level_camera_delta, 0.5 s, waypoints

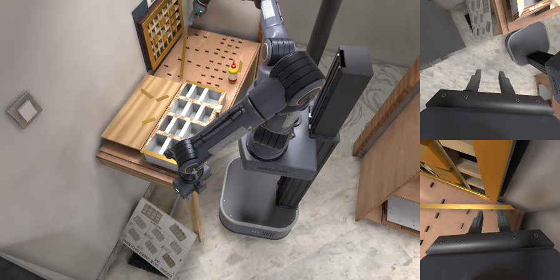R -125 929 1455, -53 85 -3, -8 -2 100, 31. L -62 827 364, 0 100 1, 72 -1 69, 40. Base. Camera 1879, -1 83 56, 100 2 0

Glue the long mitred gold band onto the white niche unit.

R486501428512437478500 L500500500 B500500500
